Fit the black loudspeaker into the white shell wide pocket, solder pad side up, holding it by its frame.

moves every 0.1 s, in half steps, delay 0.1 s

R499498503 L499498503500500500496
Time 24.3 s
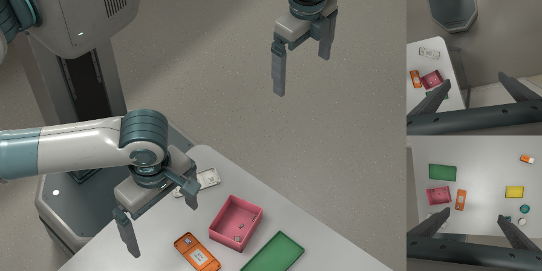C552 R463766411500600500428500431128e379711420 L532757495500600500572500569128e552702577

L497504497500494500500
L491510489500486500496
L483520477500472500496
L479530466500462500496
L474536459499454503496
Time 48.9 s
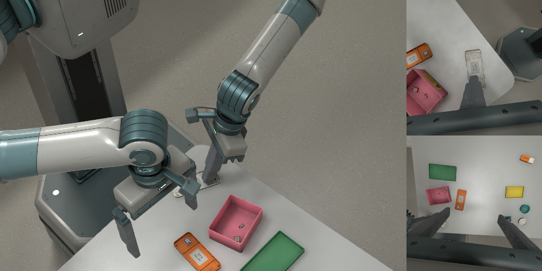C552 R462766411500600500428500431128e379711420 L479816472471595489465500594000e542723547

L499482503
hold
hold
hold
L501496502
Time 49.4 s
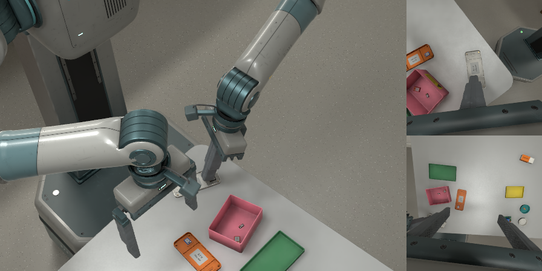C552 R462766411500600500428500431128e379711420 L479814472471595489465500594000e542722548

hold
L501494502500500500540
L502478504500500496540
L504456505501500493540
L507426506503500488514e484436494
L509402505506500484500
L511388506507500482500
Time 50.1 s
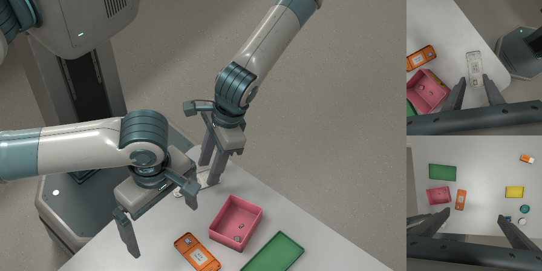C552 R463766411500600500428500431128e379711420 L480808473475596490465501594045e541714547

L509384507509500481500
L511398506507500482500
L509418507505500487500
L505448507503500492500
L502472506502500495500
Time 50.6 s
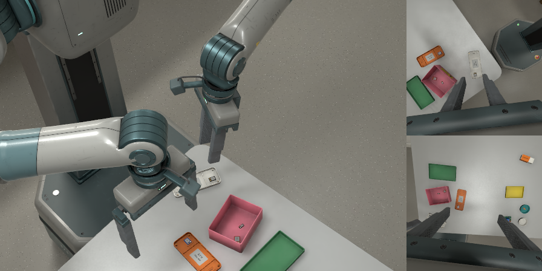C552 R462766411500600500428500431128e379711420 L482788473486599494465500594045e536700547

hold
hold
hold
hold
hold
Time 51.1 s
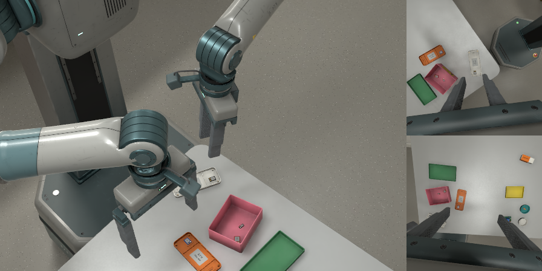C552 R462766411500600500428500431128e379711420 L482786473487599495465500594045e535699546

hold
hold
hold
hold
hold
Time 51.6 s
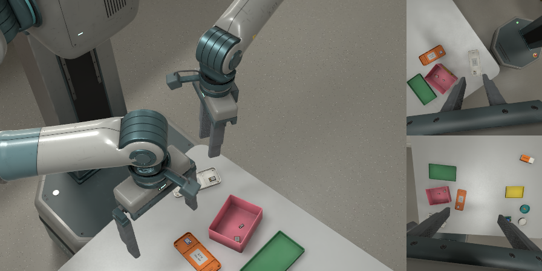C552 R462766411500600500428500431128e379711420 L482786473487599495465500594045e535699546

hold
hold
hold
hold
hold
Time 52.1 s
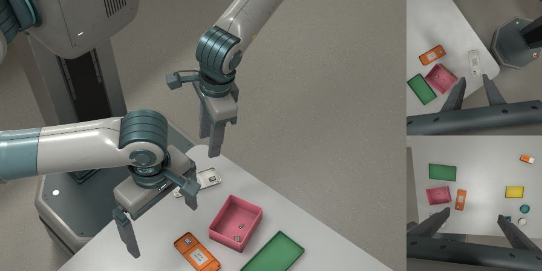C552 R462766411500600500428500431128e379711420 L482786473487599495465500594045e535699546

done
